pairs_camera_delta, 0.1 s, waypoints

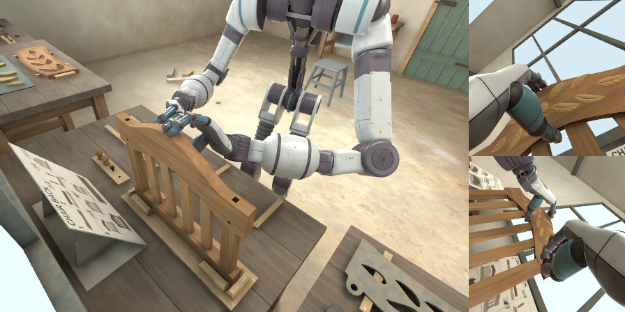R -267 -84 830, -59 64 -49, 51 -18 -84, 4, tips 21 45 153, 34 73 154, 9 67 154. L -144 -21 609, -65 46 -60, -5 76 64, 94, tips 22 3 154, 34 -112 155, 8 -112 155. Base. Camera 1465, 7 -76 -65

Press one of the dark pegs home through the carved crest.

R: position x=+13 y=-7 z=-15 rotation rx=-4.9 ry=-3.5 rz=+3.6 grip=-4 thumb thumb_x=+1 thumb_y=+6 thumb_z=-2 index index_x=-1 index_y=-5 index_z=-2 middle middle_x=+0 middle_y=-1 middle_z=+0 | L: position x=+1 y=-1 z=+0 rotation rx=+0.1 ry=-0.1 rz=+0.1 grip=-14 thumb thumb_x=+1 thumb_y=-41 thumb_z=-1 index index_x=-1 index_y=+20 index_z=+0 middle middle_x=+0 middle_y=+19 middle_z=-2 | base forward=+0 left=+0 turn_left=+0.0
